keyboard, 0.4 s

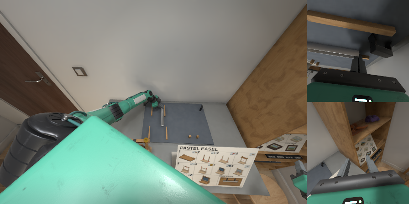R 591 490 70, 65 38 66, 72 0 -70, 50. L 81 828 630, 64 77 -3, 5 0 100, 2. Base. Head 32 50. Camera 864, 0 77 64, 100 0 0

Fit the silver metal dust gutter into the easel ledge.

L> a24 r41 w8 q2 x2
